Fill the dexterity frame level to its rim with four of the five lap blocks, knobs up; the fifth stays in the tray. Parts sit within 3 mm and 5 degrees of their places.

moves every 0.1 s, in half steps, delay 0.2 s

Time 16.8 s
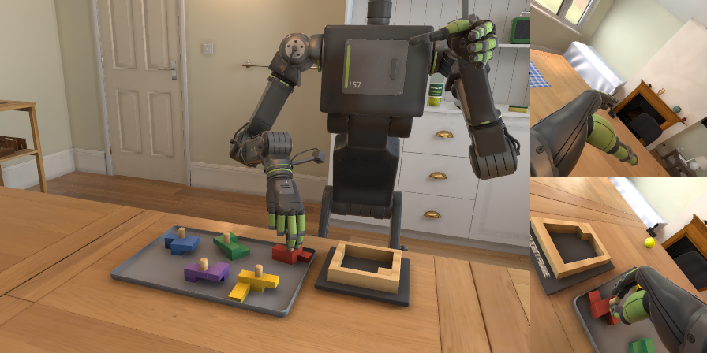C517 R516603459501600495519495402017t515531624i523563625m506563625r490540566l479539559e488574555 L576496436414517451451502587096t515512623i521394624m504394625r487393622l472396602e633560485

Rt500504500i500495500m500494500
Rt500503499i500498499m500498499
Rt501508498i499496499m500496498r500500497l500500498
Rt501508497
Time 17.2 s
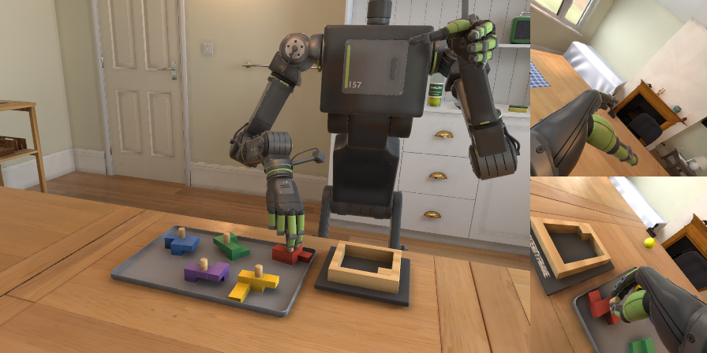C517 R516603459501600495519495402010t515534625i524558626m506559626r490540566l479539559e488574555 L576496436414517451451502587096t515512623i521394624m504394625r487393622l472396602e633560485

Rt500509497i499496499m500495498r500500497l501500497
Rr500500497
Rt500508498r500500497l501501498
Rr500500497l500500498
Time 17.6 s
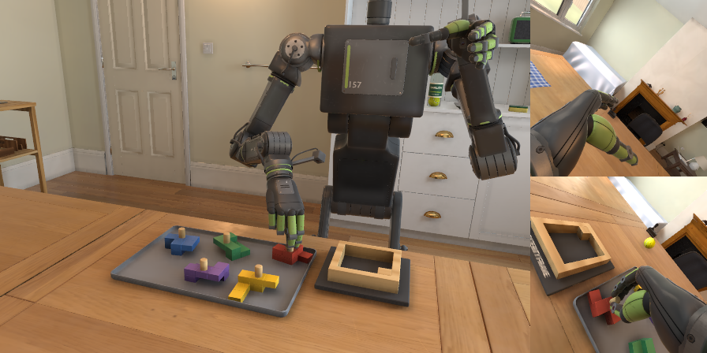C517 R516603459501600495519495402007t515536624i523557625m506559625r490540563l479539557e488574555 L576496436414517451451502587096t515512623i521394624m504394625r487393622l472396602e633560485

R502494502
R500484502r500501497l500500498
R500468502
R500450502t500507498i500497499r500501498l500501498
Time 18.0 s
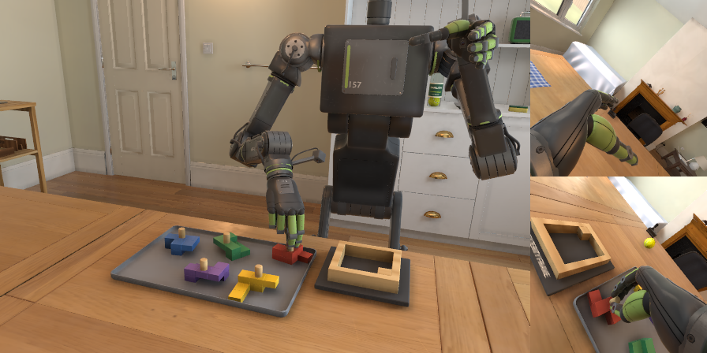C517 R516602459501600495519495402007t515535624i523557625m507559625r490540560l479539554e488574555 L576496436414517451451502587096t515512623i521394624m504394625r487393622l472396602e633560485

R506438498t500506498r500501498
R512436493500498500500l500501499
R529442483500494500500i499498499m500496498r499501500
R551452470500490500500
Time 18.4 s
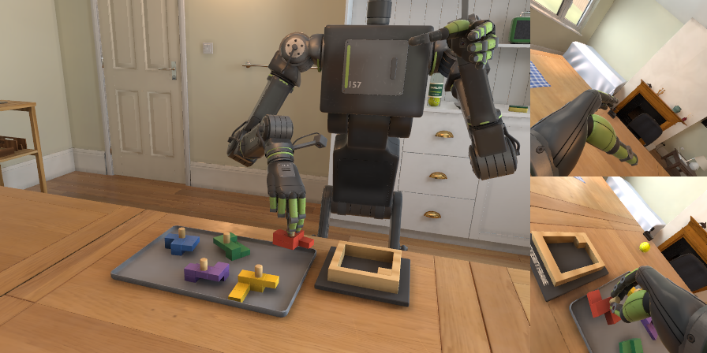C517 R517591459501600495519495402007t515535624i524556625m507559625r490542557l478540552e487573552 L576496436414517451451502587096t515512623i521394624m504394625r487393622l472396602e633560485

R568466459500488500500
R582478452500486500500t500507498
R588488452500484500500t500508498i500497499m499495498r500501499
R590496454500484500500t500509497l500501499
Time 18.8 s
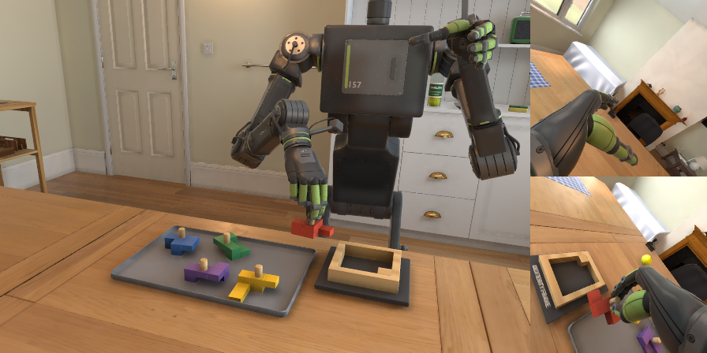C517 R528583452502600495526495404007t515535624i523556625m507559625r490542558l478541552e491570540 L576496436414517451451502587096t515512623i521394624m504394625r487393622l472396602e633560485

R584502458500484498500t500510497i499496499m499494498e531478444
R574504461498486496500t500511497r500500499e510468448
R557504467498490496500i499495498m500493497e500468456
R539504478500492498500i499496498e501476470
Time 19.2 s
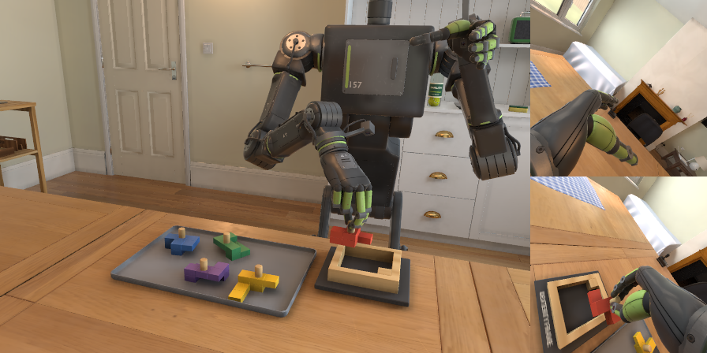C517 R547583441503600496537496407006t515536624i524556625m506559625r490543557l478542551e500567526 L576496436414517451451502587096t515512623i521394624m504394625r487393622l472396602e633560485

R522502491500496498500t500509497m500494497e501486484
Ri499498499m500495498
R500496502t500505498i500499500m500496498
Rl501500501
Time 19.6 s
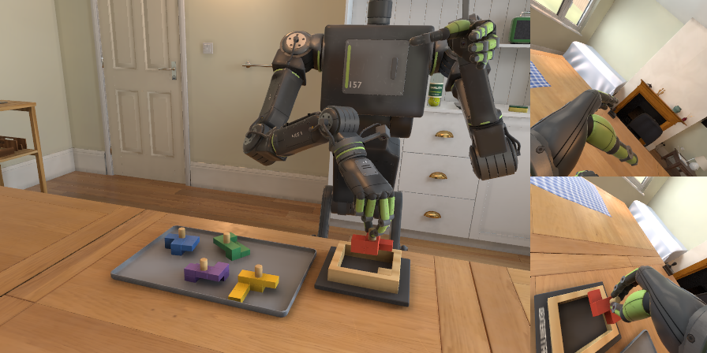C517 R554584437504600497541495409006t515536624i523556624m506559625r490543556l478542551e501562519 L576496436414517451451502587096t515512623i521394624m504394625r487393622l472396602e633559485

Rt500506498r500500501
Rt500507498i500498499
Rt500508498i499497499m500495498
R498498500r500500499l500500499
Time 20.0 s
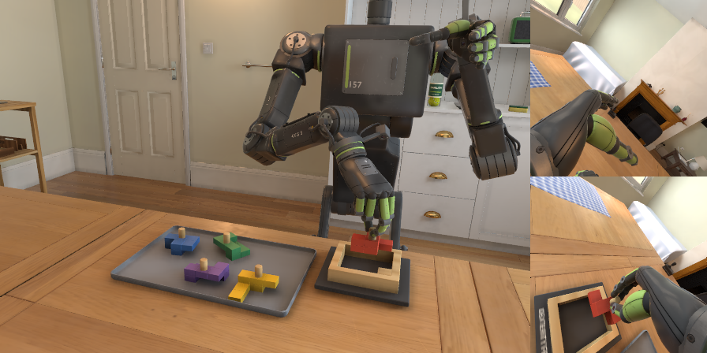C517 R554584437504600496541495409007t515535624i524556625m506559625r490543557l478542552e501562519 L576496436414517451451502587096t515512623i521394624m504394625r487393622l472396602e633560485

R496498500
hold
hold
hold
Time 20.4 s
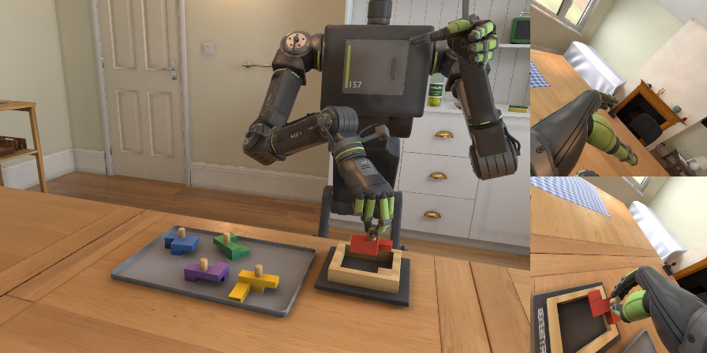C517 R554584437504600496541495409007t515535624i523556625m506559625r490543556l478542551e500562519 L576496436414517451451502587096t515512623i521394624m504394625r487393622l472396602e633560485

R504508504504500500500
R508520504510498500500
R506526502t499507498i500498500m500496499l500500501
R502524500
R500524502
